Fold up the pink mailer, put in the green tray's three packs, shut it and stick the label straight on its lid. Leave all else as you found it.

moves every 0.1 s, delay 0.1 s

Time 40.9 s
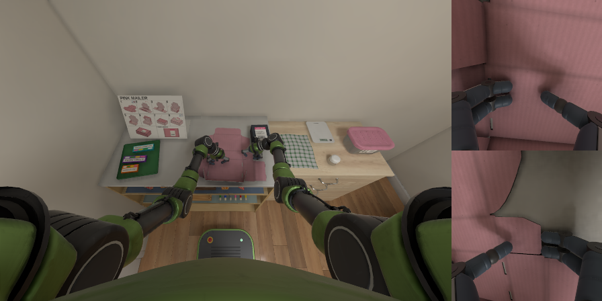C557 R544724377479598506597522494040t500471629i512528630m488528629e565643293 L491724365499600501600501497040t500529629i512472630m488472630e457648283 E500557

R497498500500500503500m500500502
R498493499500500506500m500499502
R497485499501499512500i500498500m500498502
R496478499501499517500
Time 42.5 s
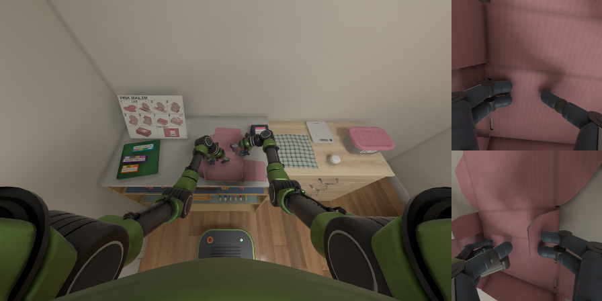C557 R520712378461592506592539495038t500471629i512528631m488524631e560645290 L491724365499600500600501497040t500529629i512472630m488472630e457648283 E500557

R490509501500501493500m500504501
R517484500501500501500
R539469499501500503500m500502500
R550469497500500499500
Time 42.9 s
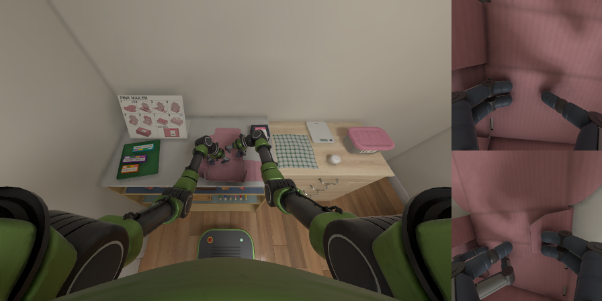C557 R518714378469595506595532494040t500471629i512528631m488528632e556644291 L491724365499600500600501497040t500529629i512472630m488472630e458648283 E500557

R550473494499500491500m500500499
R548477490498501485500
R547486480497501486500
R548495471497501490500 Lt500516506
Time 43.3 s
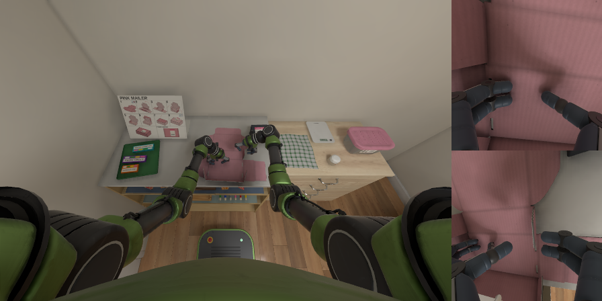C557 R534704376478597506597522494040t500471629i512528631m488528631e560647286 L491724365499600500600501497041t500530629i512472630m488472630e457648283 E500557

R550504463497500495500
R551508461497500497500
R549514461
R546520462497500500500
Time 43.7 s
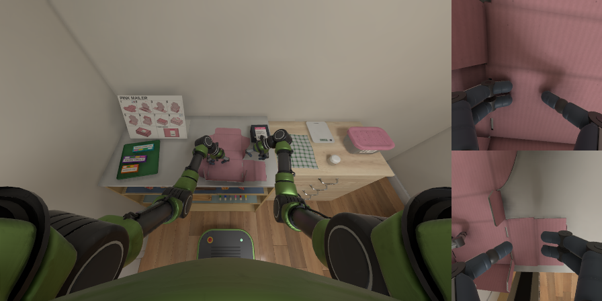C557 R551705364485599503599515493040t500471629i512528631m488528631e564651277 L491724365499600501600501497041t500530629i512472630m488472630e457648283 E500557

R538532465498499501500
R530540471499499502500
R518534481499500502500 Lt500515506
hold
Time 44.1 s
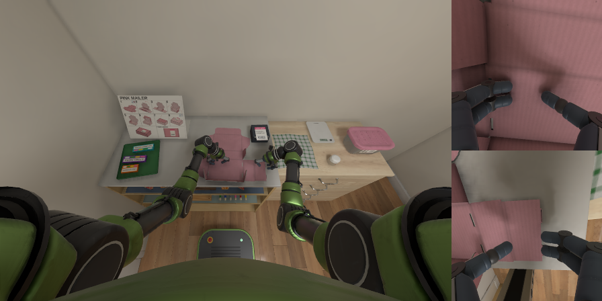C557 R564716352483599502598517493040t500471629i512528631m488528631e566654269 L491724365499600501600501498041t500530629i512472630m488472630e457648283 E500557

hold
hold
hold
R501512500500500502500
R502522500501500504500
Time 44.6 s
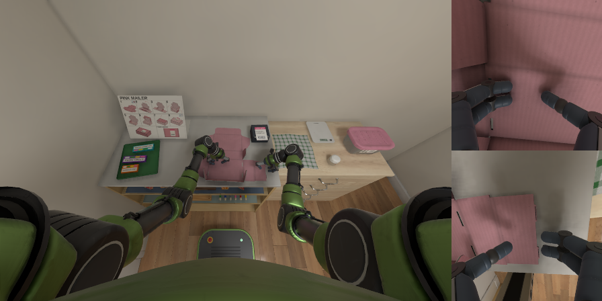C557 R565718351482598501598518492040t500471629i512528631m488528631e567654268 L491724365499600501600501497040t500529629i512472630m488472630e457648283 E500557

R499522500 L502511498
R494513501500500503500
R491504502
R490503501
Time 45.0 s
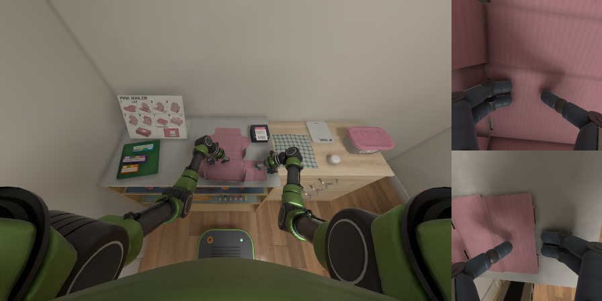C557 R564724351479598502597521493040t500471629i512528630m488528630e567654269 L491724365499600500600501498040t500529629i512472630m488472630e457648284 E500557

R492503501i500500501
R495502500
R497498500500500503500
R498492500501500506500
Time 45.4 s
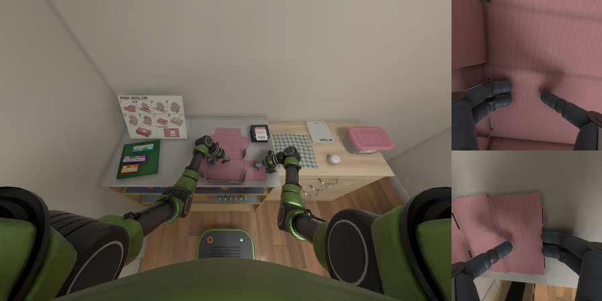C557 R562724352479598501597521493041t500471629i512528630m488529630e567654269 L491724365499600501600501498040t500529629i512472630m488472630e457648284 E500557

R497485500501500512500i500499501m500499501
R496477500501500517500
R494473501501500519500m500497499 Lt500517506
R491472501501499517500i500495499m500495499
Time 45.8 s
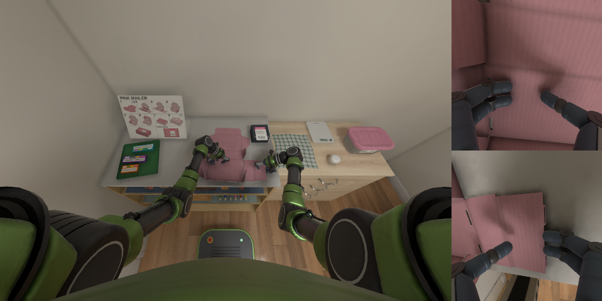C557 R561720351469595503595532493044t500471629i512531632m488532632e568654269 L491724365499600500600501497039t500528629i512472630m488472630e457648283 E500557

R486474501501499514500i500494498m500494498
R481477501501500512500i500493498m500493498
R476483502501500510500m500493498 Lt500518506
R473491502500500507500i500494499m500494499
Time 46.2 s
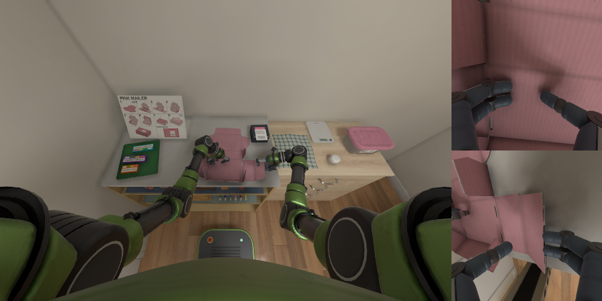C557 R558710352453588504588547494042t500471629i512530631m488530630e569654270 L491724365499600501600501498039t500528629i512472630m488472630e457648284 E500557

R475506502500500503500
R479521501499500500500m500498502 Lt500518506
R485534501499500498500i500503503m500502504
R490540501499499497500 Lt500518506
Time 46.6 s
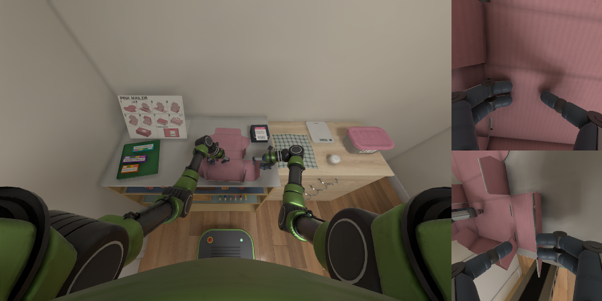C557 R551708353449586504586551494031t500471629i512518625m488519624e568654269 L491724366499600501600501498040t500529630i512472630m488472630e457648284 E500557

R492520502i500506503m500506504
R491496502501500498500i500504501m500505502
R484476501501500500500i500503501
R478466501500500501500i500502500
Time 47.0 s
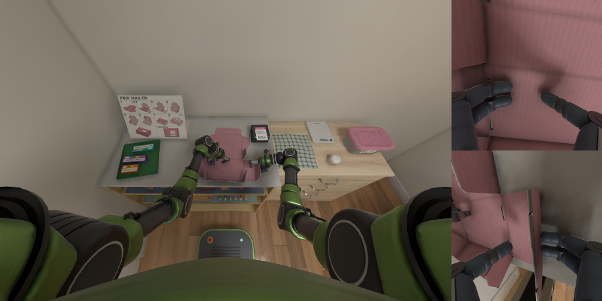C557 R548717352452587503587549494040t500471629i512527631m488528632e567654269 L491724365499600500600501497040t500529629i512472630m488472630e457648283 E500557

R471464501500500500500
R465468502500500498500i500499500
R459474502500500495500i500498500m500497499
R455481502499500493500m500496499 Lt500518506
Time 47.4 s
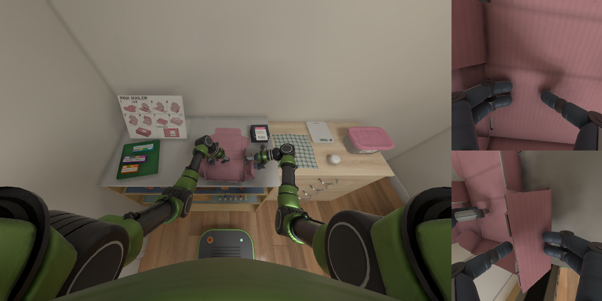C557 R539705353453588504588548494043t500471629i512530631m488532632e564655266 L491724365499600500600501497040t500529629i512472630m488472630e457648283 E500557

R453490502499500492500m500496499
R457498502499500493500t500503499i500499499m500500501
R488503500t500506498i500497499m500499500
R523506499500501498500t500508497i500496499m500498500
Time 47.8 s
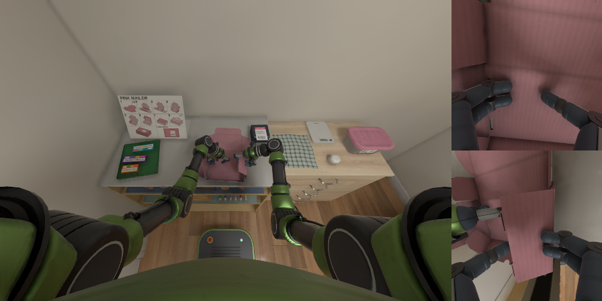C557 R525701354461592503592539494042t500469630i512528630m488530630e560655265 L491724365499600501600501498040t500529630i512472630m488472630e457648284 E500557

R551512497500501500500
R559516497500500500500i500497500m500498500
R553500497499500496500t500501500i500500501m500499500
R541477498499500490500t500495503i500504503m500500501
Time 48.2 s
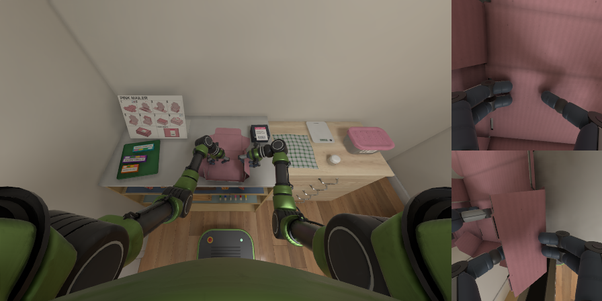C557 R536703353463593503593537493033t500476627i512524628m488528630e562655265 L491724365499600501600501498040t500529630i512472630m488472630e457648284 E500557

R523455499499500484500i500504502 L501511497
R508448499499500482500i500503501
R500460500499500487500t500498500
Lt500516505
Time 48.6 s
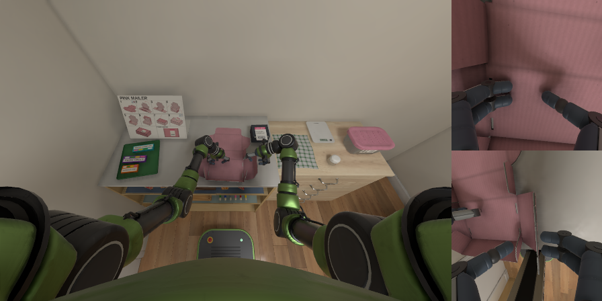C557 R546693352477597502597523493039t500472630i512528631m488528631e563655266 L491724365499600501600501498041t500530630i512472630m488472630e457648283 E500557

R500494500499500498500
Lt500515505
Lt500514505
hold
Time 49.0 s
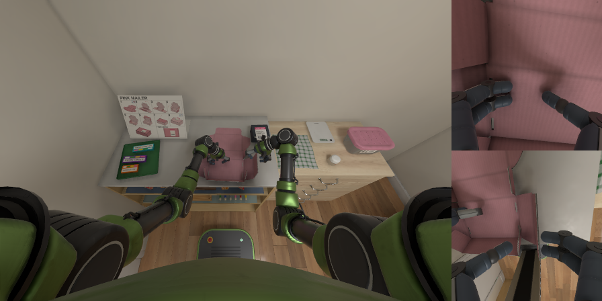C557 R546687352483598502598517493040t500471630i512528631m488528631e562655267 L491724365499600501600501498042t500531630i512472630m488472630e457648283 E500557

R499501506499500499500 L501504497501500502500
R496503515498500497500 L502492497505500500500t500513506
R493504524497501496500t500501499i500499499m500499499 L504485495508500499500t500525510i500491507m500491507
R491505528497501495500t500506498i500496499m500496499 L505485492509500500500t500525514i500483516m500483516
